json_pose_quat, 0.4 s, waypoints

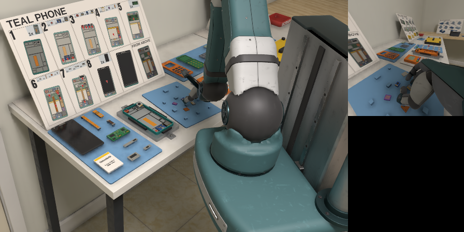R 25 -492 826, 43 -48 -77, -75 -66 0, 11, tips 17 29 107, 17 65 108, 6 43 74. Base. Camera 372 524 1507, -23 -78 -58, -97 24 7
{"arm": {"position": [0.025, -0.492, 0.826], "rotation": [0.140, 0.855, -0.390, 0.313], "gripper": 0.011, "thumb": [0.017, 0.029, 0.107], "index": [0.017, 0.065, 0.108], "middle": [0.006, 0.043, 0.074]}, "base": [0.000, 0.000, 0.000]}

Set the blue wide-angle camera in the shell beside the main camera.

{"arm": {"position": [0.034, -0.518, 0.808], "rotation": [0.143, 0.856, -0.381, 0.318], "thumb": [0.017, 0.028, 0.107], "middle": [0.006, 0.043, 0.075]}}
